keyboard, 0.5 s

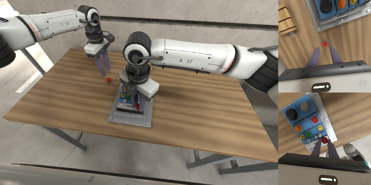R -3 404 248, 0 100 0, 74 0 -67, 26. L -184 410 483, 1 100 0, -32 0 -95, 43. Base. Head 5 52. Camera 491, 0 78 62, 100 0 0

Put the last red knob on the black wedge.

R> x8 L> a2 f57
